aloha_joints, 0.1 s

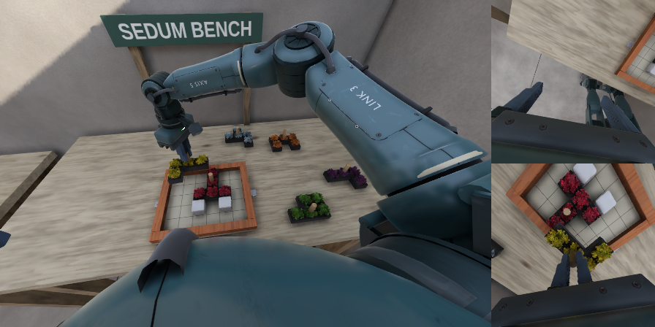R joints 103 1 -114 66 -67 74 9, 516 25 986, -1 0 -100, -77 64 1, 13. L joints 140 87 -120 127 104 -104 41, 310 361 1095, 0 0 -100, 0 -100 0, 110. Torso joints 430. Base. Head -20 48. Camera 104 -27 1356, 63 -23 -74, -34 -94 0
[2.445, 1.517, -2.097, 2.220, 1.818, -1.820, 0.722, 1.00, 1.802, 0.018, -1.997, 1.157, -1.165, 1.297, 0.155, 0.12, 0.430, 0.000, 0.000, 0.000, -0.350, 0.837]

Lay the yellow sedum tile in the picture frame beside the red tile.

[2.445, 1.518, -2.097, 2.220, 1.819, -1.819, 0.723, 1.00, 1.768, -0.031, -2.010, 1.106, -1.178, 1.270, 0.210, 0.00, 0.430, 0.000, 0.000, 0.000, -0.348, 0.837]
